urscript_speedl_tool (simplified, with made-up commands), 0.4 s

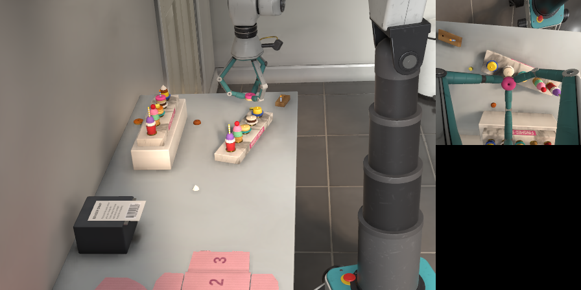R 23 883 1784, 0 100 0, -53 0 -85, 24, tips 0 -19 167, 17 9 167, -16 9 167. Base. Camera 964, -4 49 87, 100 8 0

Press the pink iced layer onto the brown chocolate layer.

speedl(in_tool([-0.002, -0.002, 0.035, 0.00, 0.00, 0.00]), a=5)
rq_move(242)
set_thumb([0.000, 0.001, -0.003])
set_index([0.000, 0.000, 0.000])
set_middle([-0.003, 0.002, -0.001])
set_base([0.000, 0.000, 0.000])
